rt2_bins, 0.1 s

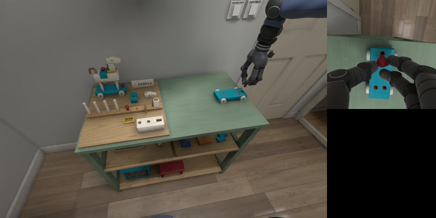R 791 -485 114, 0 -2 -100, -99 -16 0, 8, tips 0 -17 177, 15 20 178, -15 6 176. Camera 135 -8 590, 68 -1 -73, -2 -100 0

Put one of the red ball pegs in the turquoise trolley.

0 128 129 121 126 128 127 255 128 128 128 128 128 128 128 128 128
